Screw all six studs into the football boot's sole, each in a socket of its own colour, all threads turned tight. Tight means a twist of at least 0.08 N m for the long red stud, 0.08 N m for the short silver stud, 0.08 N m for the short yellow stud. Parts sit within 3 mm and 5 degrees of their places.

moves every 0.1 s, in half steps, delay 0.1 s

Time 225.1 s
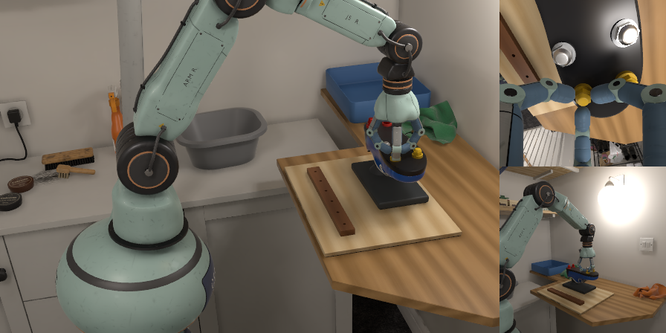C527 R568655560500600500578500437020t500482633i516509632m484509632e491554542

R500500500499384502500
R500500500499382502500
R500500500500386500500
R500500500500384500500
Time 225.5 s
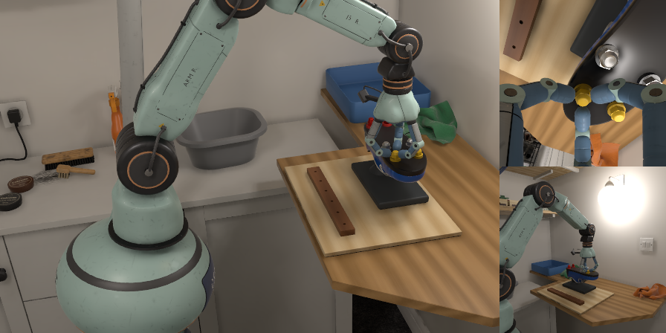C527 R568655560500600500595500530020t500482633i516509632m484509632e491554542

R500500500500386500500
R500502500499384502500
R500500500497384501500
R500500500500382500500
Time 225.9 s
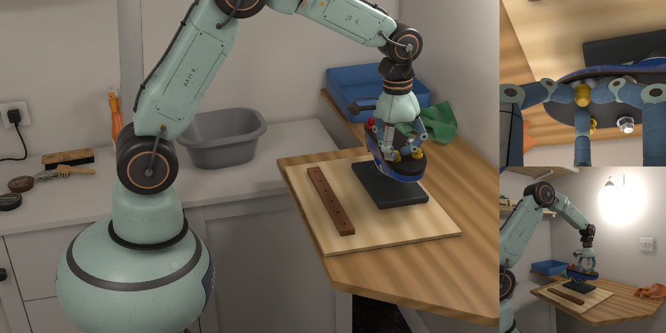C527 R568655560500600500549500587020t500482633i516509632m484509632e491554542

R500500500500386500500
R500500500500386500500
R500500500500384500500
R500500500500384500500
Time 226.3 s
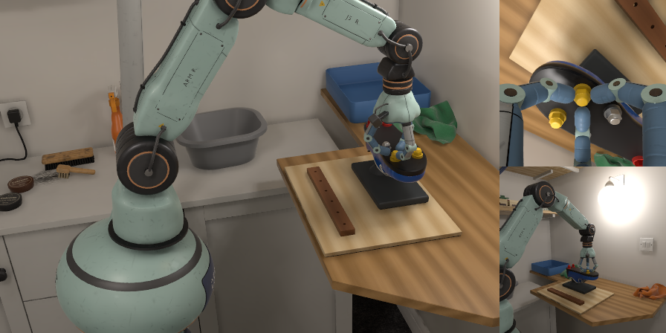C527 R568655560500600500455500589020t500482633i516509632m484509632e491554542

R500500500498382499500
R500502500498386499500
R500504500500410500500t500505500i496498500m504498500
R500502500499450502500
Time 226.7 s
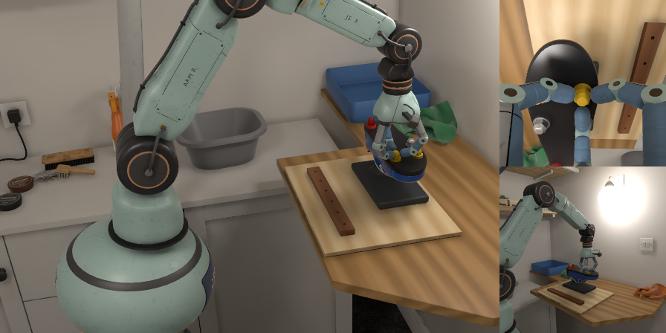C527 R568655560500600500406500533020t500482633i516509632m484509632e491554542

R500500500500482500500t500505500
R500500500500496500500t500499500i496497501m504498501
Rt500500499i500499499m501500499
Rt500503497i497498497m503498497
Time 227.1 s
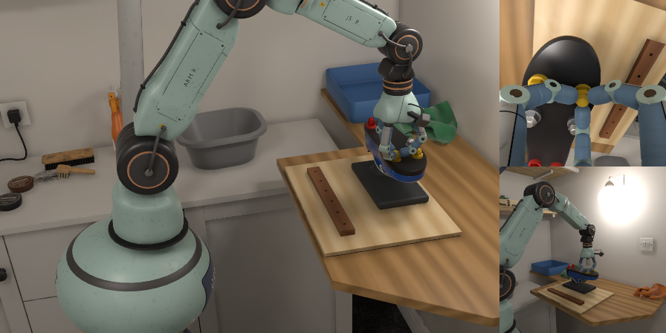C527 R568655560500600500401500510013t500486633i512508633m487507633e491554542

Rm504498496
R500502500500526500500t500504498
R500500500500572500500
R500500500501604498500m503498498
R500500500501614498500
